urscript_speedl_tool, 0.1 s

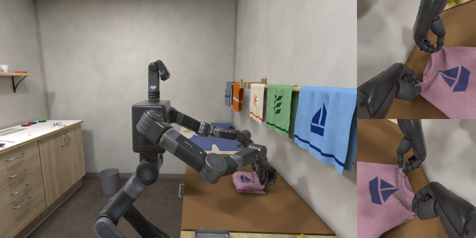R 444 541 1062, -5 100 -3, 80 5 59, 1, tips 16 41 123, 21 56 125, 4 58 125, -13 57 122, -28 59 110. L 459 538 1200, -4 100 3, -77 -5 63, 3, tips 16 -40 123, 21 -57 125, 4 -58 125, -13 -57 122, -28 -58 109. Base. Camera 1390, 0 18 98, 100 1 0

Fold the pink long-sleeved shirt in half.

speedl(in_tool([0.000, 0.000, 0.000, 0.00, 0.00, 0.00]), a=5) # right
rq_move(221) # right
set_thumb([0.001, -0.012, 0.003]) # right
set_index([0.000, 0.000, 0.000]) # right
set_middle([0.000, 0.000, 0.000]) # right
set_ring([0.000, 0.000, 0.000]) # right
set_little([0.000, 0.000, 0.000]) # right
speedl(in_tool([0.000, 0.000, 0.000, 0.00, 0.00, 0.00]), a=5) # left
rq_move(226) # left
set_thumb([0.000, 0.000, 0.000]) # left
set_index([0.000, 0.000, 0.000]) # left
set_middle([0.000, 0.000, 0.000]) # left
set_ring([0.000, 0.000, 0.000]) # left
set_little([0.000, 0.000, 0.000]) # left
set_base([0.000, 0.000, 0.00])
